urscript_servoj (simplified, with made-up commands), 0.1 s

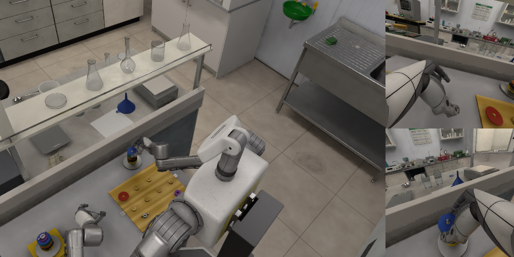R joints 16 26 -47 99 -19 -63 124, 645 -136 105, 49 46 -74, 69 -73 0, 35, tips 12 12 134, 16 79 135, 7 48 71, -11 45 63. L joints 5 58 -33 108 -148 24 -98, 520 232 99, 22 -68 -70, -95 -31 0, 45, tips 12 -9 134, 16 -93 136, 7 -47 81, -11 -43 72. Torso joints 895. Camera -155 612 1523, 35 -58 -74, -77 -63 13
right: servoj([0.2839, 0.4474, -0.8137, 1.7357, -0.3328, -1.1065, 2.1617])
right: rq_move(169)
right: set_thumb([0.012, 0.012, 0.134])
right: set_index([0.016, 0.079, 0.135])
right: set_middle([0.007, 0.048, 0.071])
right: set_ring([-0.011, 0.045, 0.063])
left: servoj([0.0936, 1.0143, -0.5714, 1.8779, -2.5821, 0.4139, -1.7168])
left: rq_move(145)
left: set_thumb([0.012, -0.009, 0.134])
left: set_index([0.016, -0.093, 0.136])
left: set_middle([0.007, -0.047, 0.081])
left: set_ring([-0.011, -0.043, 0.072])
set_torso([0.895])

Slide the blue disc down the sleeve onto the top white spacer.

right: servoj([0.2775, 0.4431, -0.8142, 1.7215, -0.3433, -1.0911, 2.1680])
right: rq_move(207)
right: set_thumb([0.011, 0.019, 0.133])
right: set_index([0.017, 0.073, 0.134])
right: set_middle([0.007, 0.047, 0.072])
right: set_ring([-0.010, 0.045, 0.063])
left: rq_move(146)
